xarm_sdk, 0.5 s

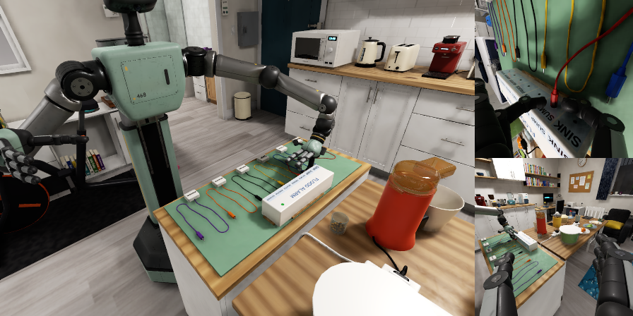R 467 -364 381, 71 69 -15, 71 -70 8, 126, tips 0 -75 145, 23 74 147, 0 74 147, -23 74 147. L 618 355 54, 9 -70 -71, 1 72 -70, 20, tips 0 20 129, 23 -102 129, 0 -18 130, -23 -101 130. Base. Camera 1065 -334 624, -66 53 -53, 64 77 -4
right.set_servo_cartesian([467.0, -363.7, 380.7, 153.9, -80.1, 70.8])
right.set_gripper_position(850)
right.move_thumb(0.0, -75.3, 145.1)
right.move_index(23.0, 73.6, 146.7)
right.move_middle(0.0, 73.6, 146.7)
right.move_ring(-23.0, 73.6, 146.7)
left.set_servo_cartesian([618.5, 355.4, 53.6, -135.6, 4.0, -177.1])
left.set_gripper_position(137)
left.move_thumb(0.0, 19.9, 128.7)
left.move_index(23.0, -102.4, 129.4)
left.move_middle(0.0, -18.2, 130.2)
left.move_ring(-23.0, -101.4, 130.4)
base.move(0.0, 0.0, 0.0)

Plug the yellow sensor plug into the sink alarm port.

right.set_servo_cartesian([466.7, -363.3, 381.0, 153.5, -80.1, 71.2])
left.set_servo_cartesian([590.4, 360.4, 86.9, -145.1, 7.0, -177.7])
left.move_thumb(0.0, 20.2, 128.6)
left.move_index(23.0, -102.5, 129.2)
left.move_middle(0.0, -18.2, 130.1)
left.move_ring(-23.0, -102.8, 129.3)
